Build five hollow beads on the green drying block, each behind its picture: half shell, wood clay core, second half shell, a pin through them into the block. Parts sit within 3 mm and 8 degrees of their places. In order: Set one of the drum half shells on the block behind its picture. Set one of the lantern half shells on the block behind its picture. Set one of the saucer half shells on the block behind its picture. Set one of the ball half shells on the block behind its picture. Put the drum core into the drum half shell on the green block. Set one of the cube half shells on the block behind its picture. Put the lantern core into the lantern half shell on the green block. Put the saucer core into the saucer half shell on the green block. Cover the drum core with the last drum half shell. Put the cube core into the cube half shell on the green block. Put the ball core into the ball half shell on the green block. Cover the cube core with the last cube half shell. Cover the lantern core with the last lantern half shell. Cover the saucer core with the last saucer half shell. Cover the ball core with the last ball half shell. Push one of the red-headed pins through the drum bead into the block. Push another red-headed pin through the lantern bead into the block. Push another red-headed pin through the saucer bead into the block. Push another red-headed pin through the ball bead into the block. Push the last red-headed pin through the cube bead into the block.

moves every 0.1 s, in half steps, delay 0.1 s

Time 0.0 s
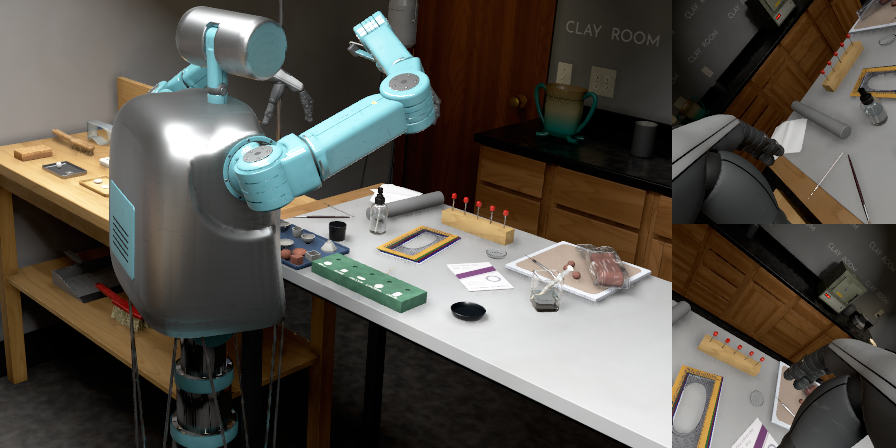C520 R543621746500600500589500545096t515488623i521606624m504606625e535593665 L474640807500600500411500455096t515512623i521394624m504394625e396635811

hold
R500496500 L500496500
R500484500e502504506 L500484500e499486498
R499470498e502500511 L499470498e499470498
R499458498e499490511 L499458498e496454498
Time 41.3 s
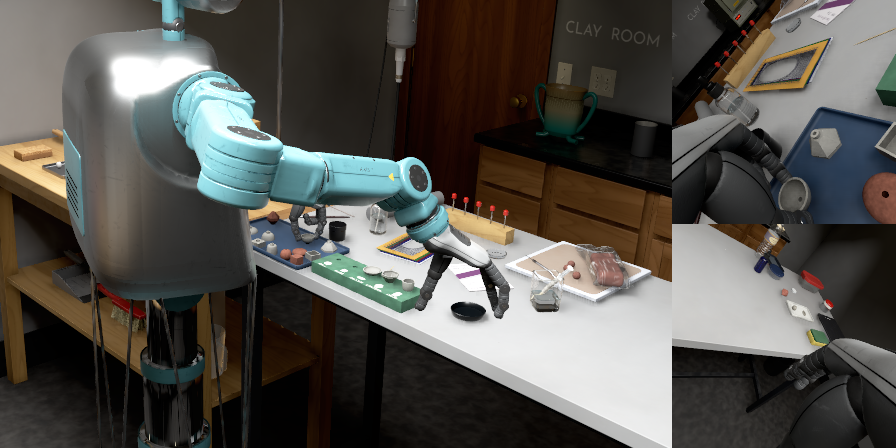C520 R552650570500600500600500499096t515488623i521606624m504606625e472584526 L490699763499600500408499461018t515476624i515432625m507456573e412611781

L503482495
L508468485497500500500
L521462460496500501500e521488503
L538466431493500501500e547498496
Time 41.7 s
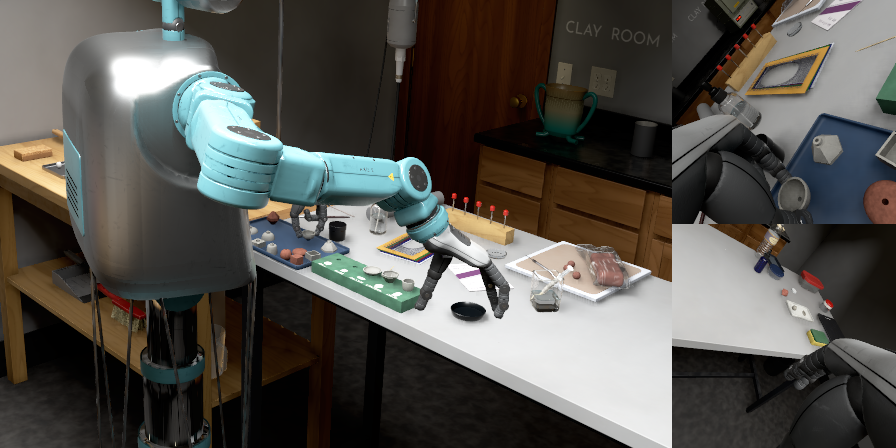C520 R552650570500600500600500499096t515488623i521606624m504606625e472584526 L491694761500600499408499461017t515476624i515432625m507456571e413609782

L550478407493500501500
L554490398494500502500
L550500399493500504500
L546504410491500502500
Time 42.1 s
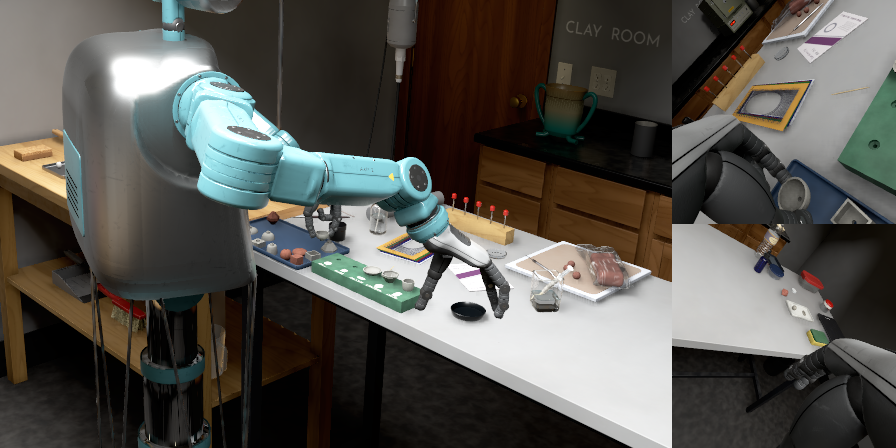C520 R552650570500600500600500499096t515488623i521606624m504606625e472584526 L501690741498600494408496461017t515476624i515432625m507456571e428615777

L537504429493500501500e556522470
L525506452493500501500e537512479
L515506474494500500500e519506489
hold
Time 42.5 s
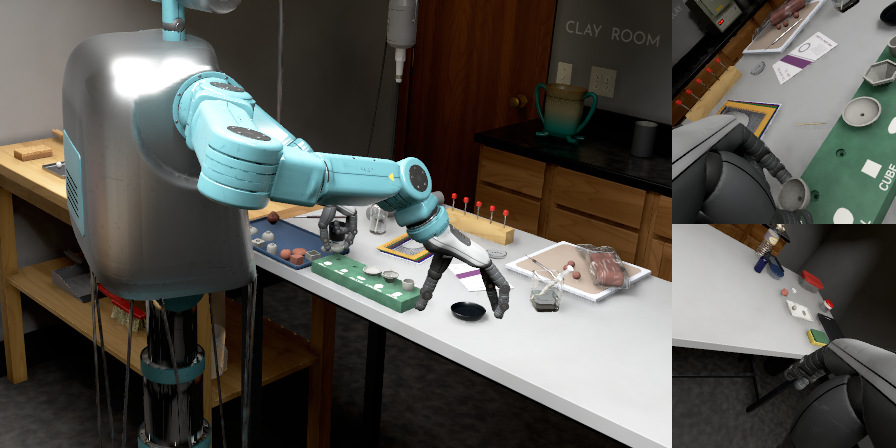C520 R552650570500600500600500499096t515488623i521606624m504606625e472584526 L508691728497599489408493461017t515476624i515432625m507456571e436618773

hold
hold
hold
L500506500
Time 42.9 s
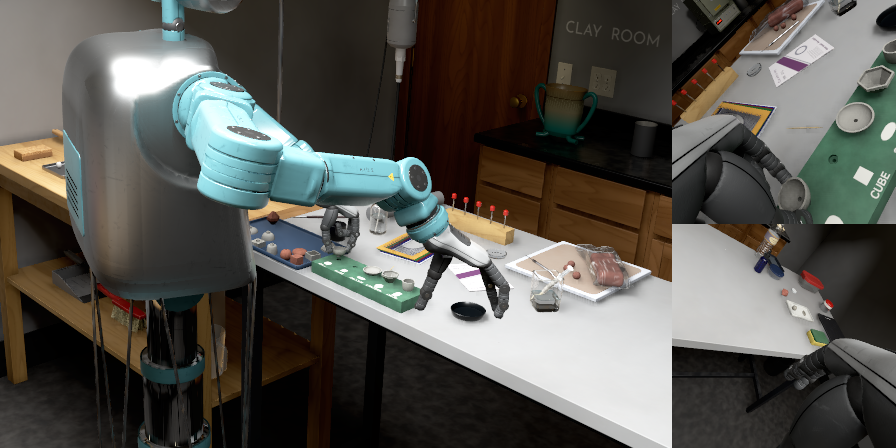C520 R552650570500600500600500499096t515488623i521606624m504606625e472584526 L508692727497599488408493461017t515476624i515432625m507456571e437618773

L500512500500500497500
L501512502
L500508503502500499500
L499506498513500497500
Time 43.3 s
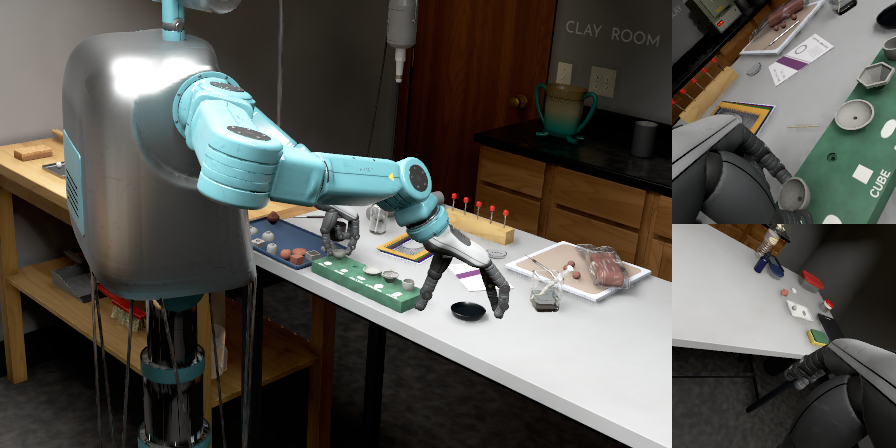C520 R552650570500600500600500499096t515488623i521606624m504606625e472584526 L508694728499599488408494461017t515476624i515432625m507456571e436619772

L498506491523500496500t500497500i500503500
L499502490519500497500t500499500i500501500
Lt500501500i500499500
Lt500501500i500499500
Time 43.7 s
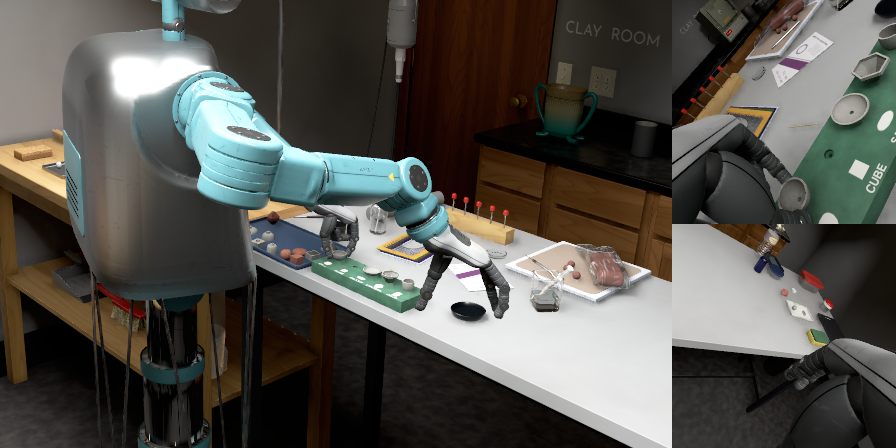C520 R552650570500600501600500499096t515488623i521606624m504606625e472584526 L508694727501600500408501461018t515477624i515432626m507456571e439622770

Lt500502500i500498500
Lt500503500i500497500
L500500500t500505500i500494500m500500501
Lt500503500m500500502
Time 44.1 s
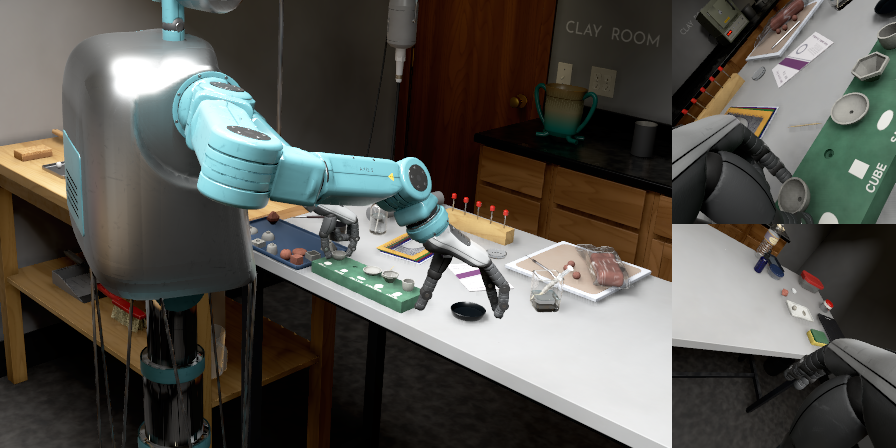C520 R552650570500600500600500499096t515488623i521606624m504606625e472584526 L508694727501600500408501461023t515480624i515428626m507456571e439622770

hold
Lm500500502
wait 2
L500486500
L497470503t500497500i500505499m499500501
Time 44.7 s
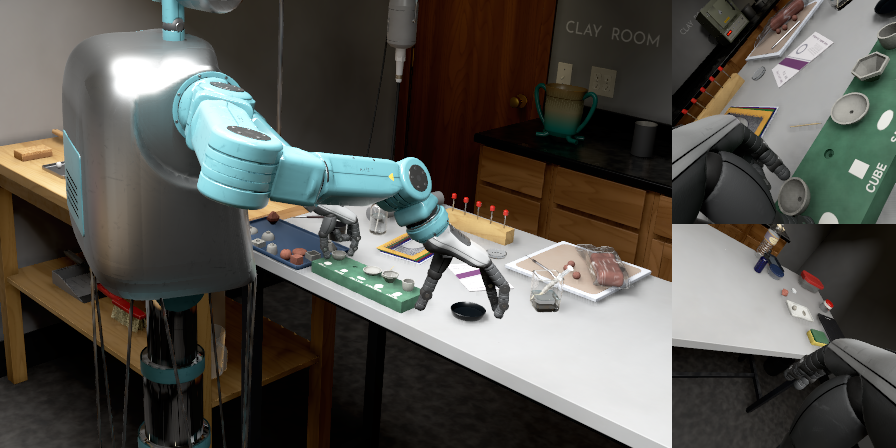C520 R552650570500600500600500499096t515488623i521606624m504606625e472584526 L508694727501600500408500461026t514481624i515425626m507456574e439621770

L476456515t500495500i500507499
L451456532i500506500
L427472547t500499500i500501500e427464544
L412490557t501498500i501502500m500500499e410464543
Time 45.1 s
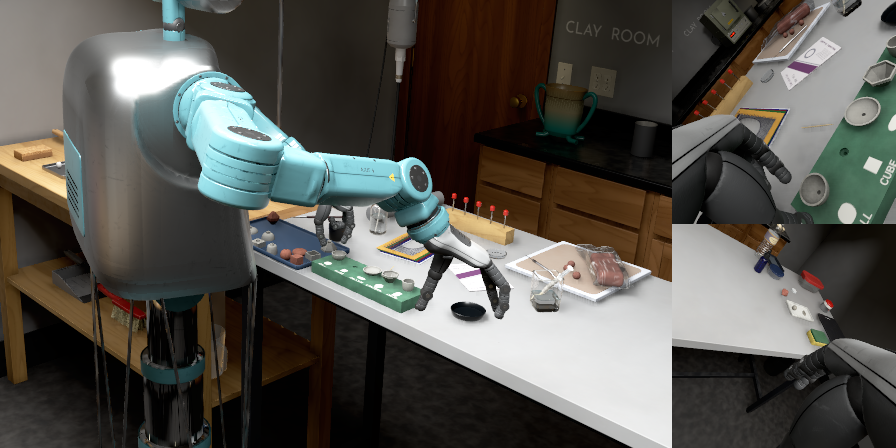C520 R552650570500600501600500499096t515488623i521606624m504606625e472584526 L501686731501600500408501461019t515477624i515430625m506456574e429616777

L405498561t500499500i500502500m501500500e397464536
L402500561i500503500e390460529
L402500561t500498500i500503500m500500499
L402502561t500499500i500501500m499500500
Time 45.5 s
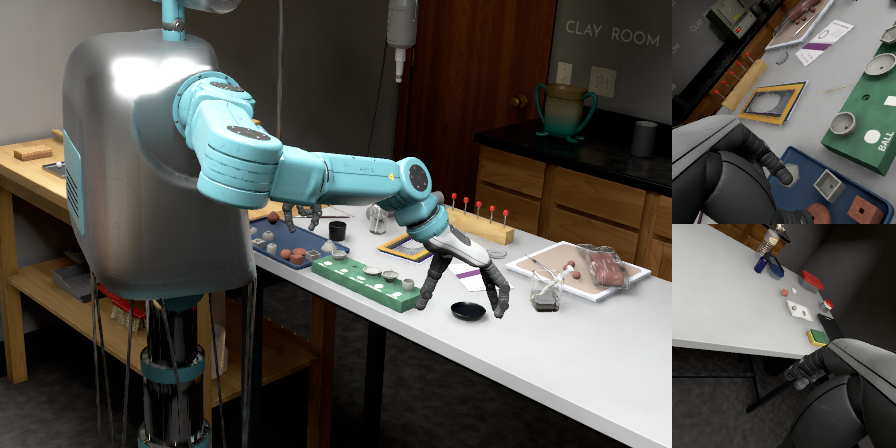C520 R552650570500600501600500499096t515488623i521606624m504606625e472584526 L481685744501600500408501461017t515476624i515432625m507457574e407607783

L403500562501500502500t500499500i500499500
L405502561m500500501
L414508553
L428512546
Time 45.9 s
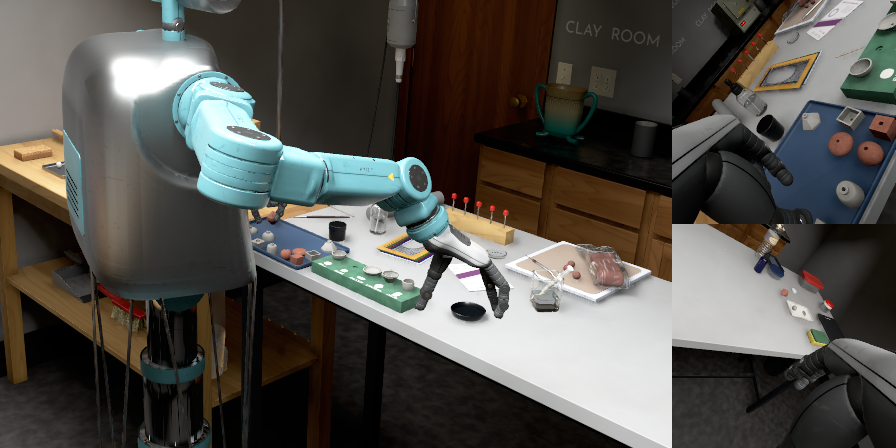C520 R552650570500600501600500499096t515488623i521606624m504606625e472584526 L461685756501600500408501461016t515475624i516432625m506457574e385596781

L454520529
L478524514
L494518505
hold
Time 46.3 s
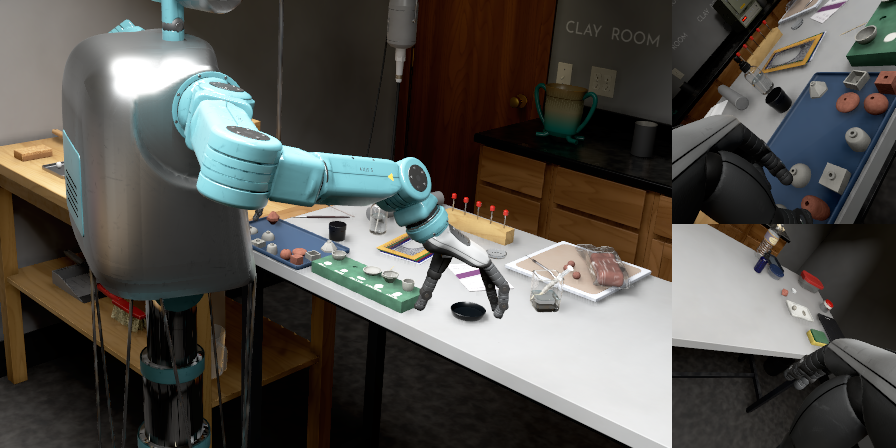C520 R552650570500600501600500499096t515488623i521606624m504606625e472584526 L453689762500600500408500461016t515475624i515432625m506456574e381594780

hold
hold
L502514499
L502530499
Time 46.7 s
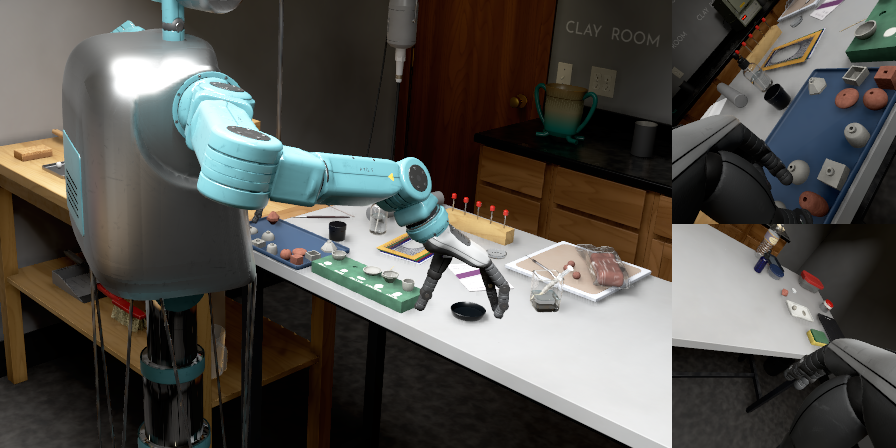C520 R552650570500600500600500499096t515488623i521606624m504606625e472584526 L453691762500600500408500461016t515475624i515432625m506456574e382595781

L502536499
L499528498
L499516498
hold
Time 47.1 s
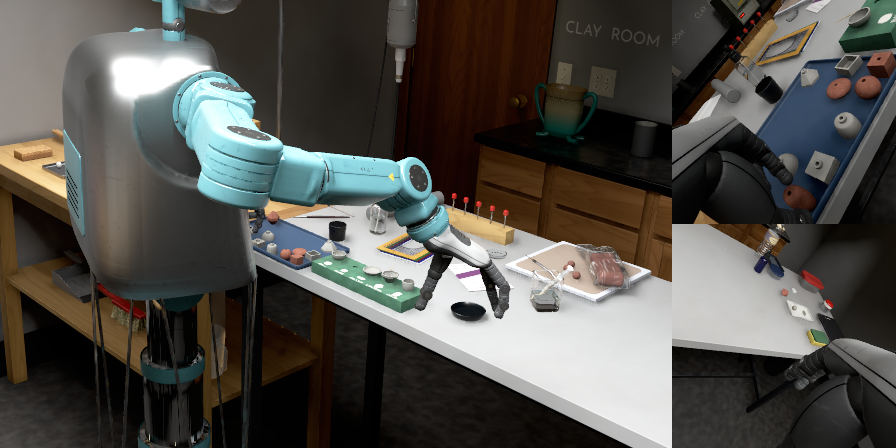C520 R552650570500600500600500499096t515488623i521606624m504606625e472584526 L453696762500600500408500461016t515475624i515432625m506456574e385598781

hold
Lt500497500i500503500
Lt500495500i500505500
Lt500495500
Lt500496500i500505500
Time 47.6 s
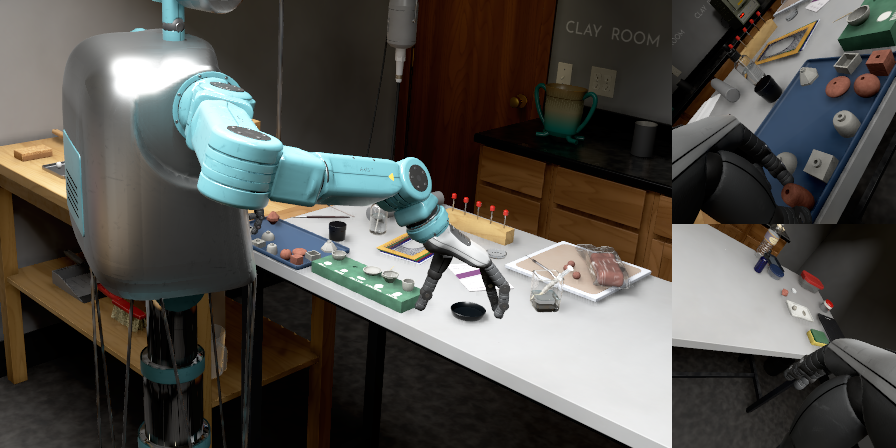C520 R552650570500600500600500499096t515488623i521606624m504606625e472584526 L453696761500600500408500461010t515471624i516436625m506457574e385598781

Lt500496500i500505500
Lt500496500i500505500
Lt500498499i500503499
Lm500500498
L500500500m500500497
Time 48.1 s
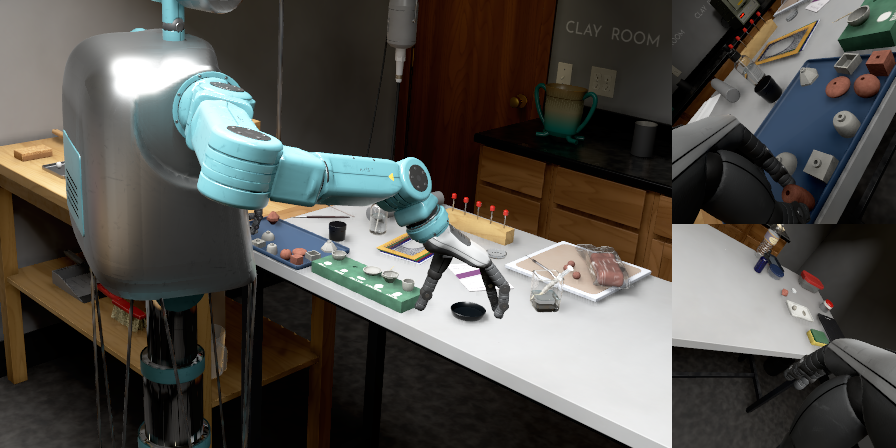C520 R552650570500600500600500499096t515488623i521606624m504606625e472584526 L453696761500600500408500461008t515470624i515439626m506456574e385598781

L500496500
L502490499m500500498
L506474498
L512460492
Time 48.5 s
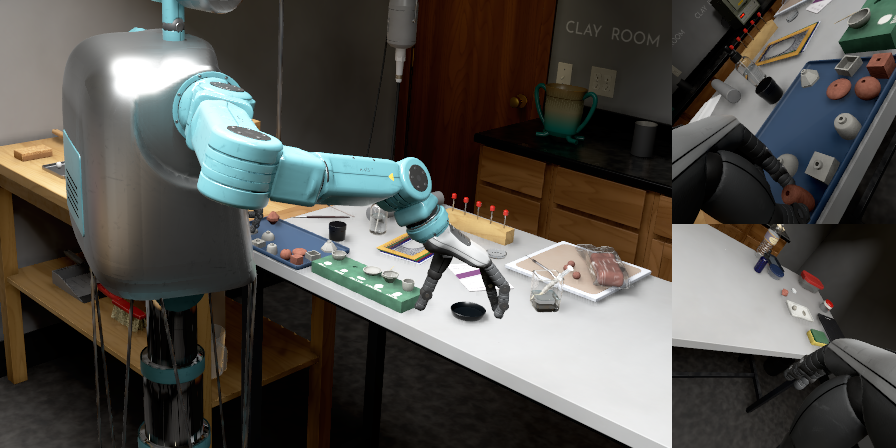C520 R552650570500600500600500499096t515488623i521606624m504606625e472584526 L453694761500600500408500461008t515470624i515439625m506456571e384597781

L533450474
L556450455
L575462440
L583478434e591546511
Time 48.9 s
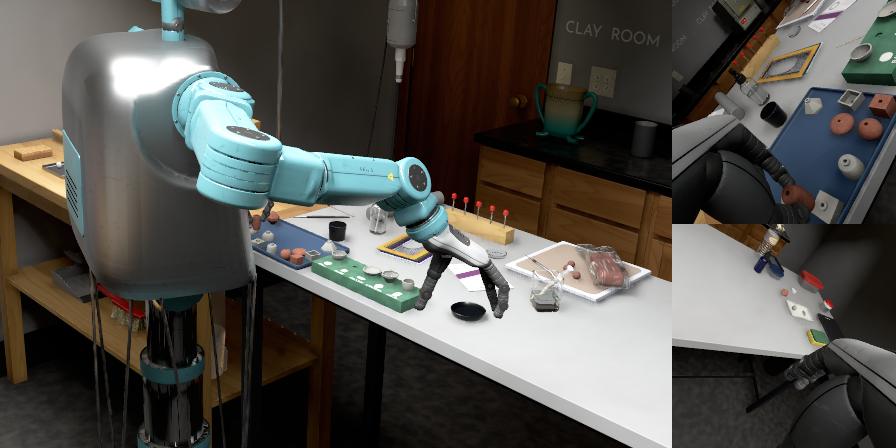C520 R552650570500600500600500499096t515488623i521606624m504606625e472584526 L463684753500600500408500461008t515470624i515439625m506456571e390600782

L588490430e612548507
L589496432e617552495
L590500430e616550485
L589500429
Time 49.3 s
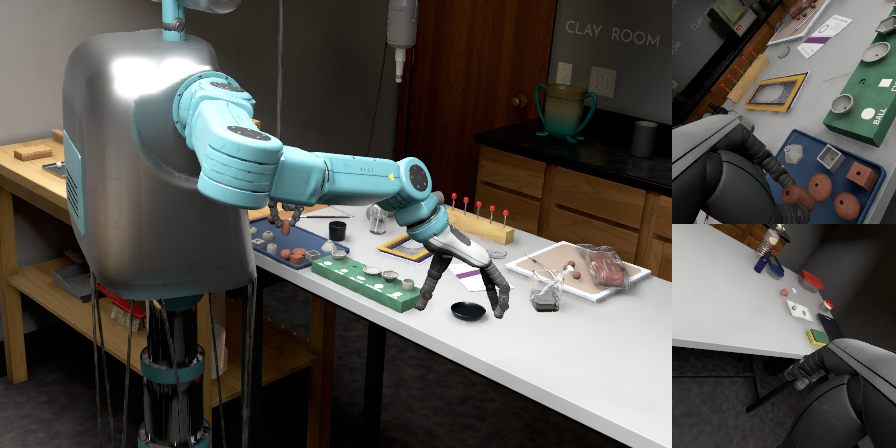C520 R552650570500600500600500499096t515488623i521606624m504606625e472584526 L482683739500600500408500461008t515470624i515439625m506456571e414610782

L589498429
L588500430
L588500430e601526452
L588500430e598520445
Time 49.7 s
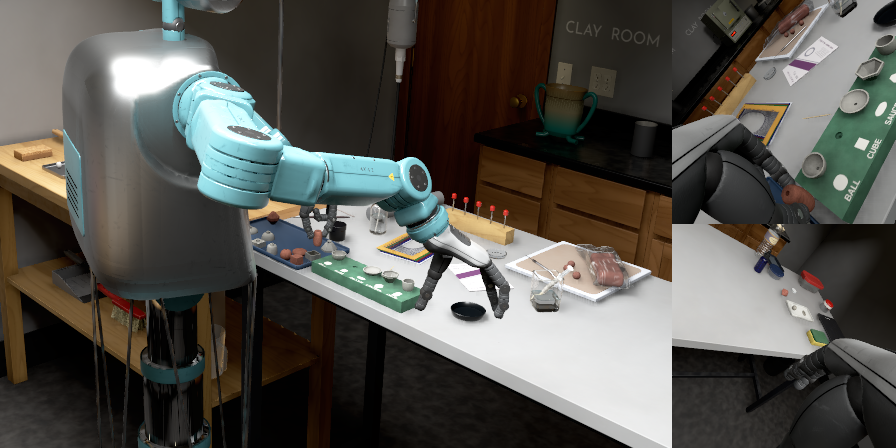C520 R552650570500600500600500499096t515488623i521606624m504606625e472584526 L500683724500600500408500461008t515470624i515439625m506456571e436618773

L588500430e591516440
L588500430e583514434
L589498432499500498500e578512428
L589498432e572508425
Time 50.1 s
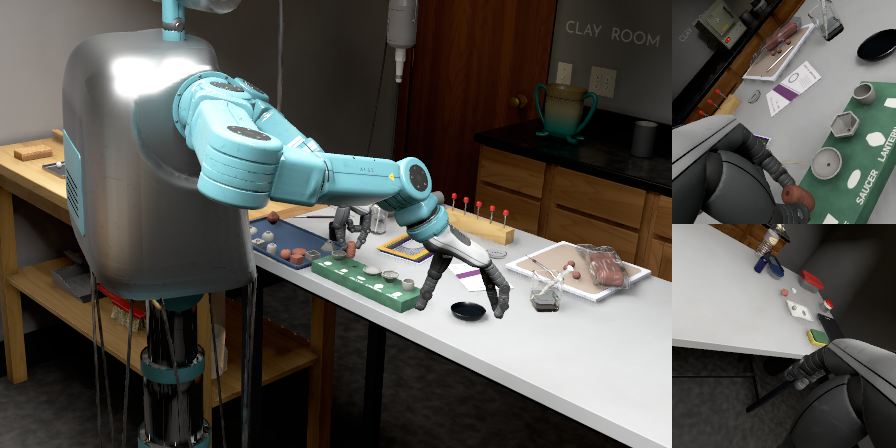C520 R552650570500600500600500499096t515488623i521606624m504606625e472584526 L519683710500600500408500461008t515470624i515439625m506456571e454621759

L588500430e568504420
L586500431e562502415
L578502438e550500417
L566504448e540498426
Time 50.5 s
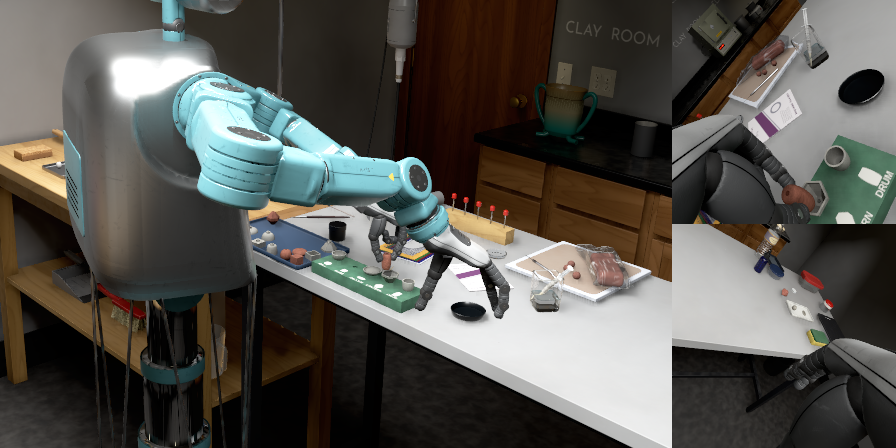C520 R552650570500600500600500499096t515488623i521606624m504606625e472584526 L537683695500600500408500461008t515470624i515439625m506456571e467621742

L545506464
L529506478
L513504491
hold
